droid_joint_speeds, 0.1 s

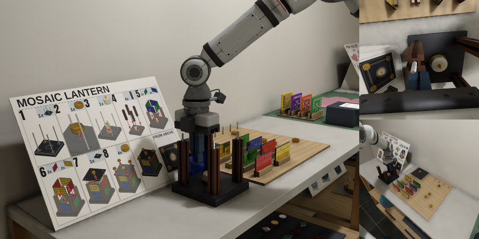R joints -26 48 80 0 51 -55, 631 282 77, 0 0 -100, -99 14 0, 3. Torso joints 544. Camera 119 1107 423, 55 -80 -24, -83 -56 -2

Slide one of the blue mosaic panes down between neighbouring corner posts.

[0.00, 0.01, 0.05, 0.00, -0.06, 0.00, 1.00, 0.000]
